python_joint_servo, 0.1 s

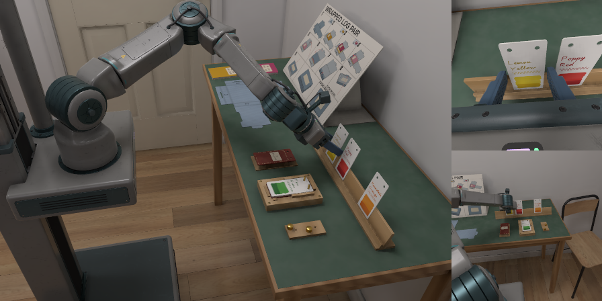R joints -37 71 -72 106 -50 -56 -91, 720 -93 69, 76 -1 -65, -1 -100 0, 60. Torso joints 475. Base. Camera 252 -886 715, 16 78 -61, 98 -20 0
arm.servo_j([-0.640, 1.241, -1.254, 1.854, -0.867, -0.969, -1.580])
arm.gripper.move(0.060)
torso.move(0.475)
base.move(0.000, 0.000, 0.000)

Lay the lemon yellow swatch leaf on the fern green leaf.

arm.servo_j([-0.644, 1.241, -1.254, 1.854, -0.867, -0.961, -1.573])
arm.gripper.move(0.047)
